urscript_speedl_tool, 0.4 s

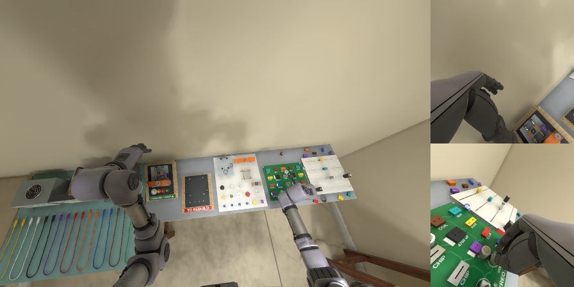R 506 881 122, 10 99 5, 99 -10 12, 4, tips 15 38 124, 21 56 125, 5 57 124, -11 40 66, -27 38 60. L -289 558 179, -7 100 6, -5 6 -100, 96, tips 15 12 123, 26 -105 124, 5 -106 125, -16 -106 122, -40 -102 103. Base. Head -6 64. Camera 930, 0 90 43, 100 0 0

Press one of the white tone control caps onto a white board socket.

speedl(in_tool([0.009, 0.013, -0.038, 0.00, 0.00, 0.00]), a=5) # right
rq_move(255) # right
set_thumb([0.005, 0.050, -0.020]) # right
set_index([-0.001, -0.025, -0.010]) # right
set_middle([0.000, -0.019, -0.011]) # right
set_ring([0.000, 0.000, -0.008]) # right
set_little([0.000, 0.000, -0.006]) # right
speedl(in_tool([0.000, 0.000, 0.000, 0.00, 0.00, 0.00]), a=5) # left
rq_move(0) # left
set_thumb([0.000, 0.000, 0.000]) # left
set_index([0.000, 0.000, 0.000]) # left
set_middle([0.000, 0.000, 0.000]) # left
set_ring([0.000, 0.000, 0.000]) # left
set_little([0.000, 0.000, 0.000]) # left
set_base([0.000, 0.000, 0.000])
set_head([0.00, 0.00])
